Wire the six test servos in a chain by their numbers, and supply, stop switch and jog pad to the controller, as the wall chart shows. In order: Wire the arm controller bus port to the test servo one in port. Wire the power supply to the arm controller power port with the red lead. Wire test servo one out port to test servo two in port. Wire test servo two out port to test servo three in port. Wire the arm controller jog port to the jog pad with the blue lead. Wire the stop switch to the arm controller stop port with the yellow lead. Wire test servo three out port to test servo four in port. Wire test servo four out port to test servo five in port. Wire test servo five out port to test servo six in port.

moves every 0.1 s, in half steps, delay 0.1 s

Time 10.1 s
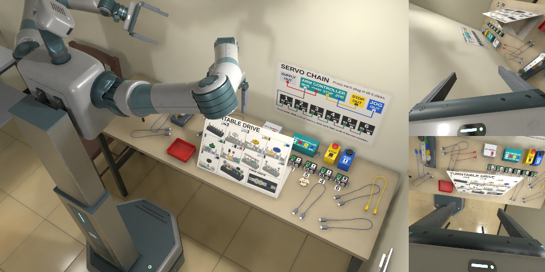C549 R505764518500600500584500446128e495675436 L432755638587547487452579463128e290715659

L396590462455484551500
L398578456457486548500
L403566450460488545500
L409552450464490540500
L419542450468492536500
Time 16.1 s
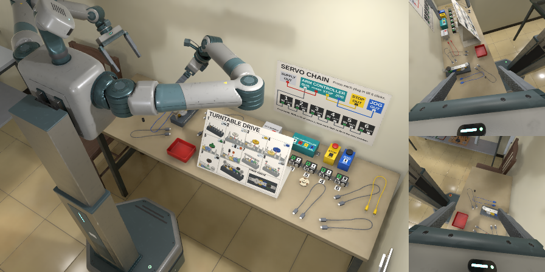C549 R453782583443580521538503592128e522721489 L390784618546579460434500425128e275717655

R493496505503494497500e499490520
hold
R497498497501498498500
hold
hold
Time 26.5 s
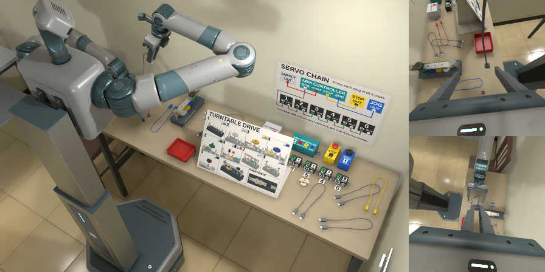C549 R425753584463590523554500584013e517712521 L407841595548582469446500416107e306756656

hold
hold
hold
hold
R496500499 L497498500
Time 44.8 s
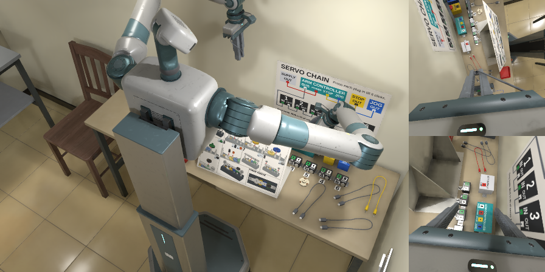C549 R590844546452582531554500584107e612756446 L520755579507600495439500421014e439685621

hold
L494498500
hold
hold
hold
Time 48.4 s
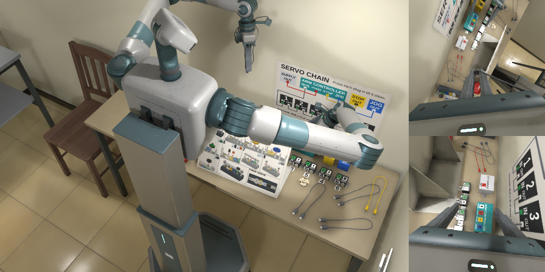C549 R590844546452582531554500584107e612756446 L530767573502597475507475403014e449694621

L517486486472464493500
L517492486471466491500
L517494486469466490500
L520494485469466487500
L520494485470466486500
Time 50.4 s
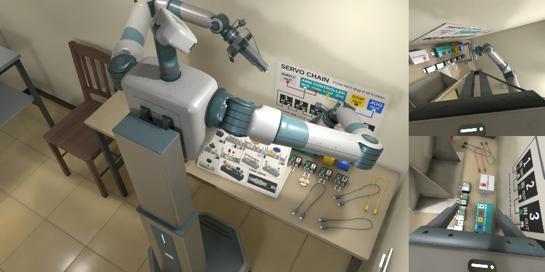C549 R590844546452582531554500584107e612756446 L546761566568553450543415468014e421714631

hold
hold
hold
hold
hold
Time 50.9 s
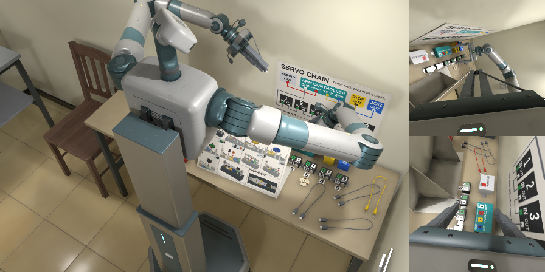C549 R590844546452582531554500584107e612756446 L546761566568553450543415469014e421714631

hold
hold
hold
L496498499499498502500e507494498
L496498499496496505500
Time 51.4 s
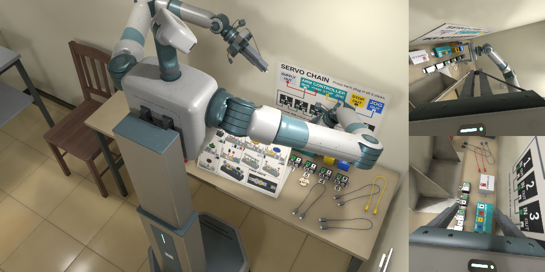C549 R590844546452582531554500584107e612756446 L546761566568553450543415469014e421714631

L496498499494494508500
L497500497491492508500
L497500497489490509500
L497498497489490509500
L496496499487490510500
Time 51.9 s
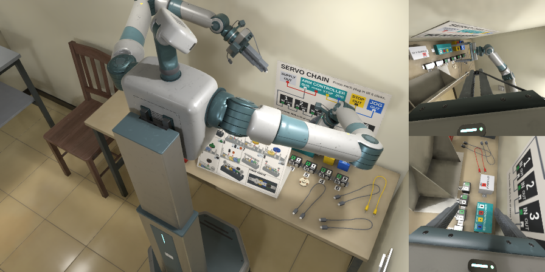C549 R590844546452582531554500584107e612756446 L546761566568554450548416475014e422712631

L496498499487490510500
L496498499485490508500
L497498500485488508500
L496498499485488511500
L496498499484488513500
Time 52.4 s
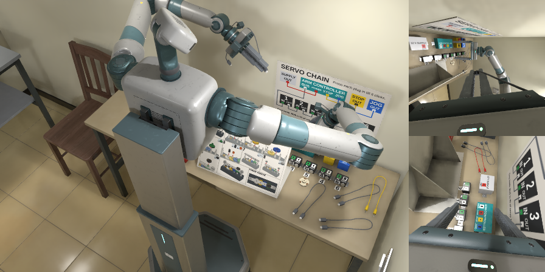C549 R590844546452582531554500584107e612756446 L546761566568554450556418488014e422711631

L497498497484488513500
L497498497484486513500
L497498497483486511500
L496498499481484513500
L496498499481484513500
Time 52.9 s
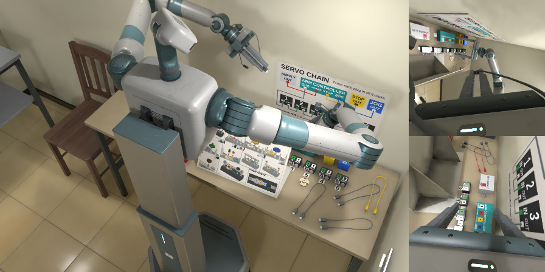C549 R590844546452582531554500584107e612756446 L546761566568554450565424506014e423708630

L496498499480484515500e504488498
L497498497479484516500
L497498497477482515500
L496498499476482516500
L496498499476480516500
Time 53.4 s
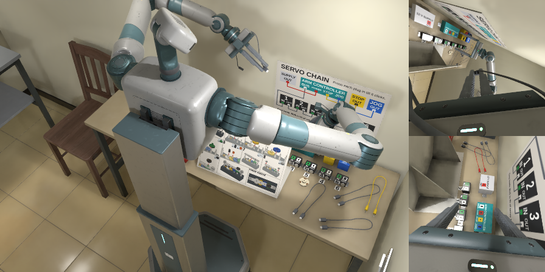C549 R590844546452582531554500584107e612756446 L546761566568554450571435526014e423704630

L496498499475480518500
L496496499475480518500
L496498499476482516500
L498498499481484513500
L498498499485488508500
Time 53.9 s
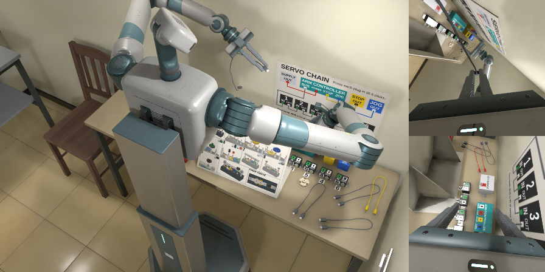C549 R590844546452582531554500584107e612756446 L546761566568553450573451547014e423701629

L497498497491492505500
L494498498495496503500
L496498499
hold
hold
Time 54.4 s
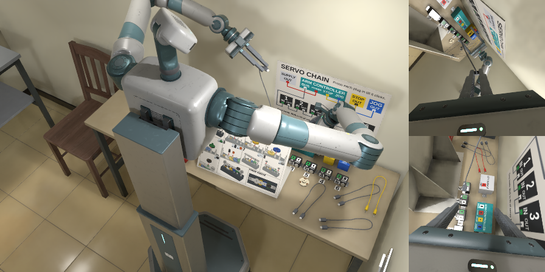C549 R590844546452582531554500584107e612756446 L546761566568553450573457554014e424700629

hold
hold
hold
hold
hold
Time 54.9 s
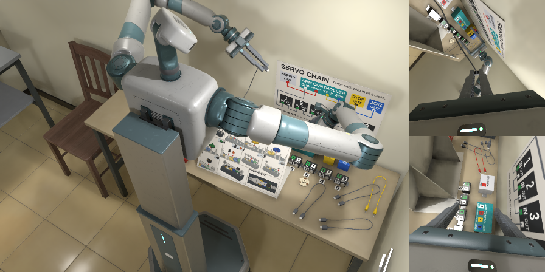C549 R590844546452582531554500584107e612756446 L546761566568553450573457554014e424700629

hold
hold
hold
hold
hold
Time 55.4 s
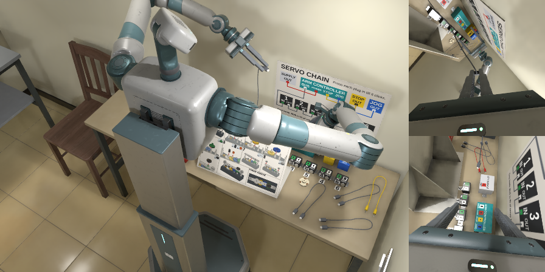C549 R590844546452582531554500584107e612756446 L546761566568553450573457553014e424700629

hold
hold
hold
hold
hold
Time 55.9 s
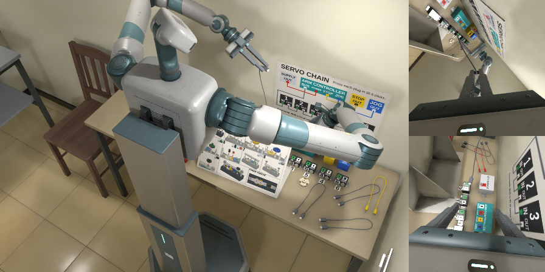C549 R590844546452582531554500584107e612756446 L546761566568553450573457553014e424700629

hold
hold
hold
hold
hold
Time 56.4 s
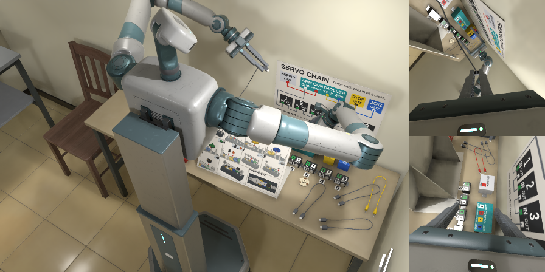C549 R590844546452582531554500584107e612756446 L546761566568553450573457553014e424700629

hold
hold
hold
hold
hold
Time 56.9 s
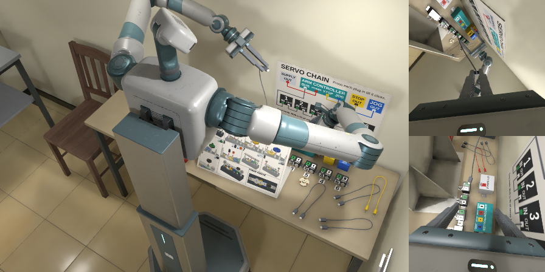C549 R590844546452582531554500584107e612756446 L546761566568553450573457553014e424700629

hold
hold
hold
hold
hold
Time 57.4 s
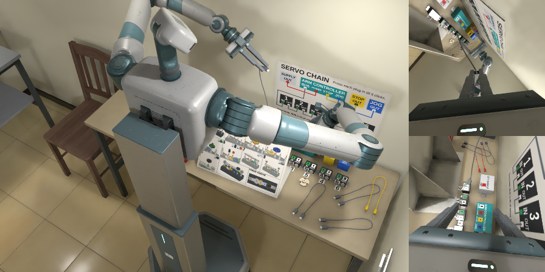C549 R590844546452582531554500584107e612756446 L546761566568553450573457553014e424700629

hold
hold
hold
hold
hold
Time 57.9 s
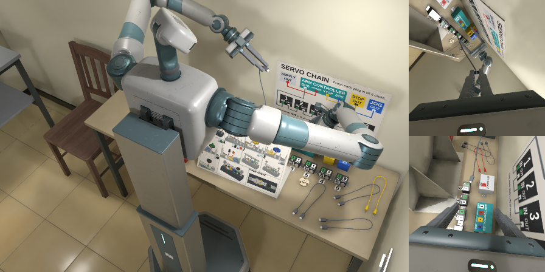C549 R590844546452582531554500584107e612756446 L546761566568553450573457553014e424700629

hold
hold
hold
hold
hold
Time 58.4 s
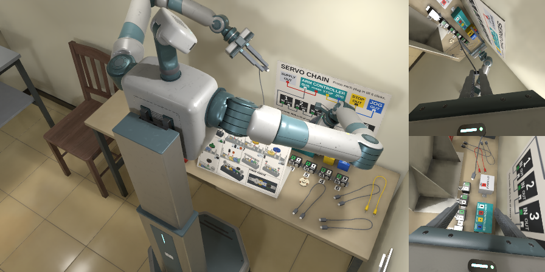C549 R590844546452582531554500584107e612756446 L546761566568553450573457553014e424700629

hold
hold
hold
hold
hold
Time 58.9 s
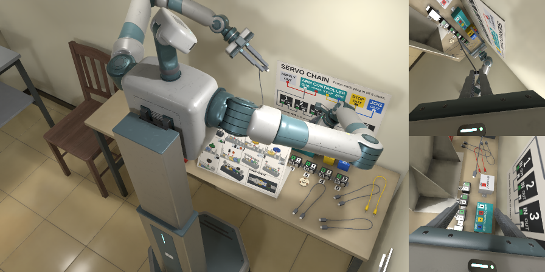C549 R590844546452582531554500584107e612756446 L546761566568553450573457553014e424700629

hold
hold
hold
hold
hold
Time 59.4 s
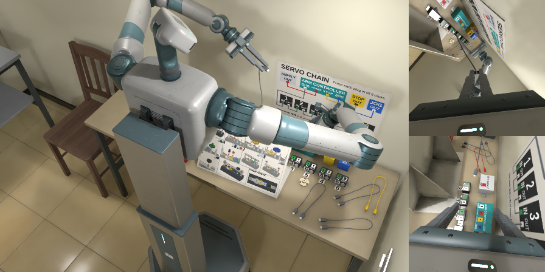C549 R590844546452582531554500584107e612756446 L546761566568553450573457553014e424700629

hold
hold
hold
hold
hold
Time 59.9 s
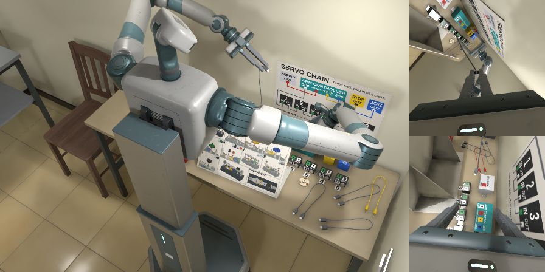C549 R590844546452582531554500584107e612756446 L546761566568553450573457553014e424700629

hold
hold
hold
hold
hold
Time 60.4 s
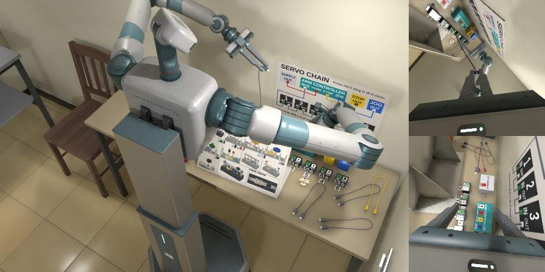C549 R590844546452582531554500584107e612756446 L546761566568553450573457553014e424700629

hold
hold
hold
hold
hold
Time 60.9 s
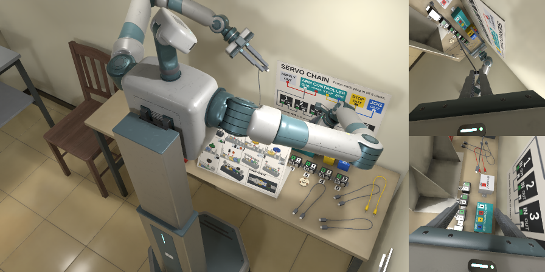C549 R590844546452582531554500584107e612756446 L546761566568553450573457553014e424700629

hold
hold
hold
hold
hold
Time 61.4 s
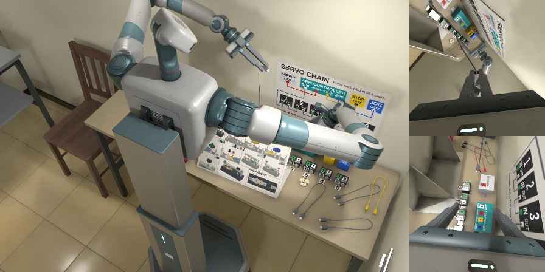C549 R590844546452582531554500584107e612756446 L546761566568553450573457553014e424700629

L494490500
L493482502
L491470505
L488462508500502503500
L485458508502506504500
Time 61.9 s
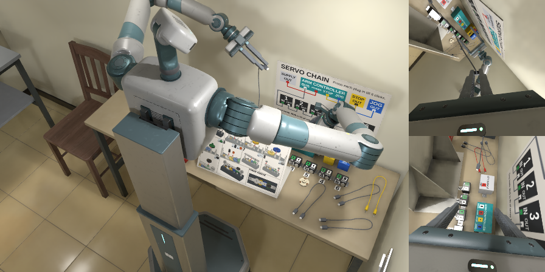C549 R590844546452582531554500584107e612756446 L546758567568553450573457553014e422699629

L485460508505512507500e494498500
L487470503508518509500e508498499
L488478498511524512500
L490488494515528513500
L490492494517530514500
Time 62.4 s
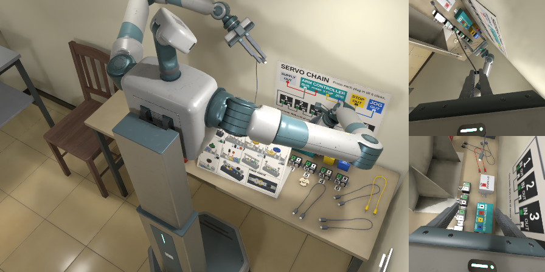C549 R590844546452582531554500584107e612756446 L543751568558560445581460542014e424698629

L490496494518530513500
L488498495518530513500
L488498495519530511500
L488496498519530511500
L490496497521532510500
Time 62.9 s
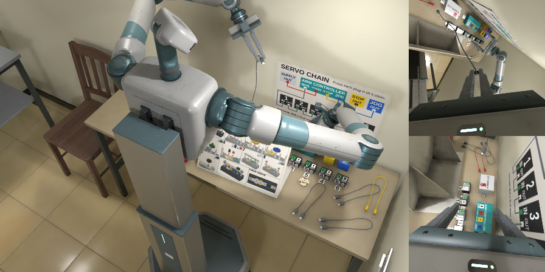C549 R590844546452582531554500584107e612756446 L542751568539573443592464517014e434695626

L491496498522532508500
L491496498523532506500
L491496498522532505500
L491496498522534505500e549476476
L490496499522534502500
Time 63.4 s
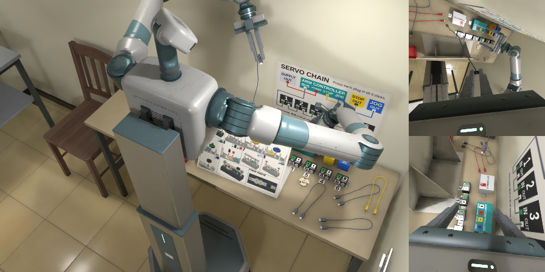C549 R590844546452582531554500584107e612756446 L541750567523582448594468491014e442691623

L490496499522536502500
L490496499523536501500
L492496501521536500500
L494494500521536497500
L494494500521534497500
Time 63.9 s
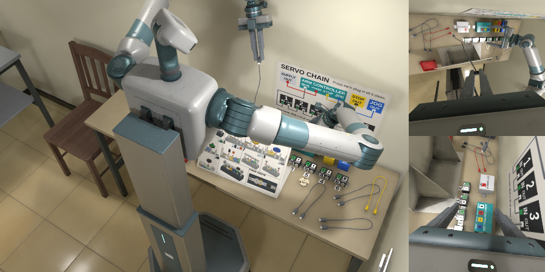C549 R590844546452582531554500584107e612756446 L540750567509590458588473461014e451686618

L494494500522536495500
L494494500521536494500e524480481
L496494499521536491500
L496494502521536491500
L496494502519538490500
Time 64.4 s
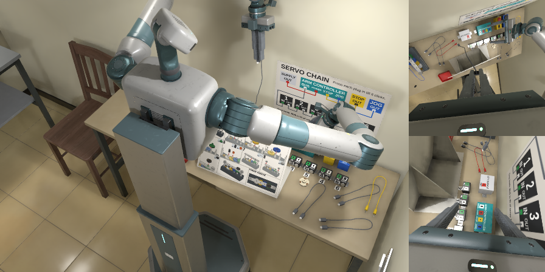C549 R590844546452582531554500584107e612756446 L539749568503596471573478435014e456682614

L497494500517538489500
L497494500517538489500
L498492499516538487500
L498492499516538487500
L498492499514538486500e498494499
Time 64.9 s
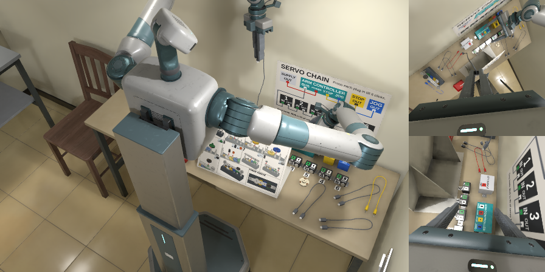C549 R590844546452582531554500584107e612756446 L540748568505598483549483414014e457680612

L498492499513538485500e493496502
L498492499511538483500e491500505
L500492497510538482500e488506508
L500492497510540482500
R496496499 L501492496508540481500
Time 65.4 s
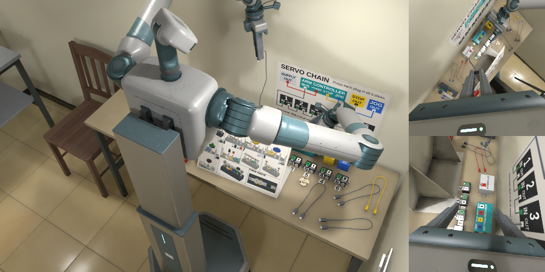C549 R590844546452582531554500584107e612756446 L540747568514599490517488402014e454679613

R490492499 L501492496508540481500
R482484500 L501490496507540480500
R466468503 L501490496507540480500
R452454504 L500492494504540480500
R431438508e507476501 L501492493502540478500
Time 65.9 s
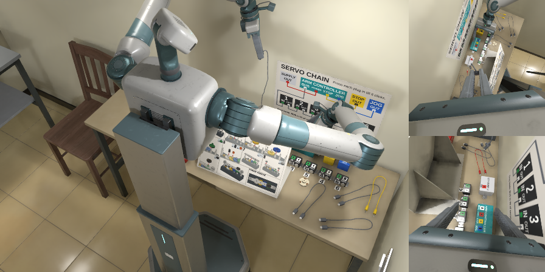C549 R586841546452582531554500584107e613754445 L541745567526596490485494401014e450683617

R416432513 L501490493501540480500
R405442520 L501490493500540482500
R403462526 L499492492500536482500
R409486531500500503500 L498494493499530483500
R422502534 L500494494497524487500
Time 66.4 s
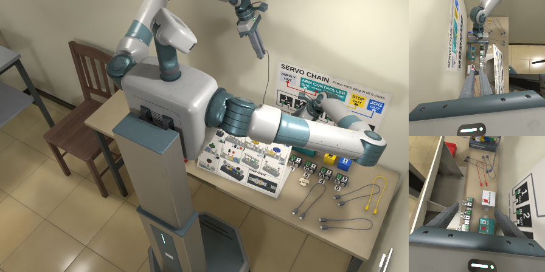C549 R570830549453582531554500584107e613752447 L542744566534592482458498409014e446689621

R440512528 L498494496498516493500e492514506
R458512519
R475508511 L497496497500504497500
hold
hold
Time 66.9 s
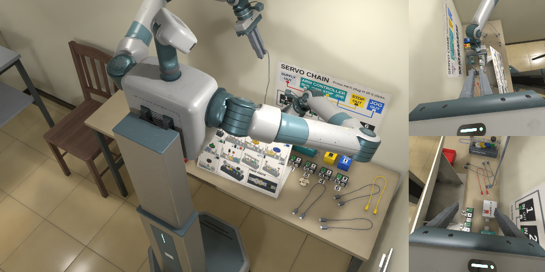C549 R558832555452582531554500584107e613757454 L542743565537590477448500415014e444692622

hold
hold
hold
hold
hold
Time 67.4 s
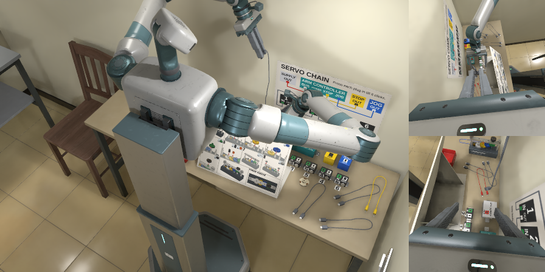C549 R558832555451582531554500584107e613757455 L542743565538590477447500415014e443692623

hold
hold
hold
hold
hold
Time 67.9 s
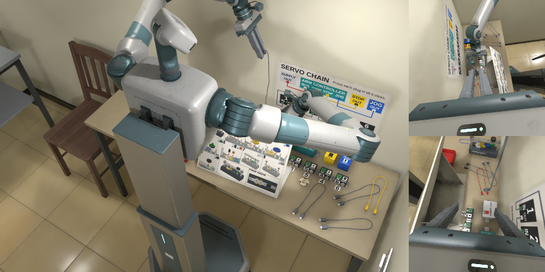C549 R558832555451582531554500584107e613757455 L542743565538590477447500415014e443692623

hold
hold
hold
hold
hold
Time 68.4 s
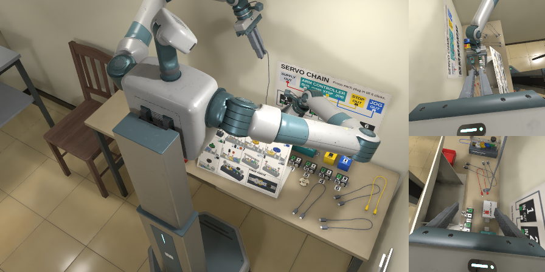C549 R558832555451582531554500584107e613757455 L542743565538590477447500415014e443692623

hold
hold
hold
hold
hold
hold
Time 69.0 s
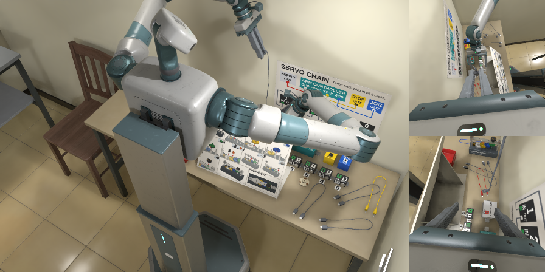C549 R558832555451582531554500584107e613757455 L542743565538590477447500415014e443692623

hold
hold
R505498494
R516498487
R529498478e504484483
R537498474
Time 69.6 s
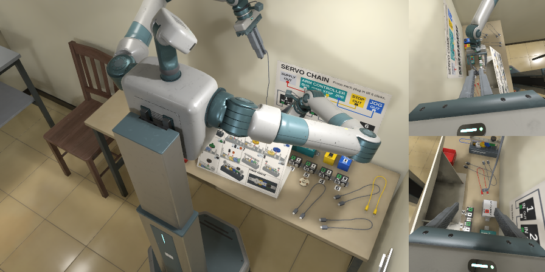C549 R560832554451582531554500584107e613756452 L542743565538590477447500415014e443692623

R532498477
R520498485
R509498492
hold
hold
